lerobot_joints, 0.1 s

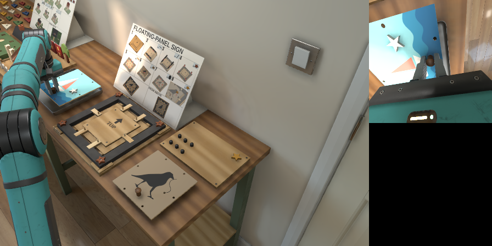R joints 9 31 66 0 83 -29, 947 -133 875, -1 0 -100, -35 94 0, 19. Base. Camera -246 -197 1642, 68 -31 -67, -41 -91 0
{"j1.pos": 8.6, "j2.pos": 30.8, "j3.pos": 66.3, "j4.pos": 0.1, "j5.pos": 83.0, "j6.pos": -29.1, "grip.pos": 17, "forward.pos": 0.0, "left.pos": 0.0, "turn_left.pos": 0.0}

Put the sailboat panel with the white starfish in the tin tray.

{"j1.pos": 7.1, "j2.pos": 35.7, "j3.pos": 59.4, "j4.pos": 0.1, "j5.pos": 84.7, "j6.pos": -27.7, "grip.pos": 0, "forward.pos": 0.1, "left.pos": 0.1, "turn_left.pos": 0.0}
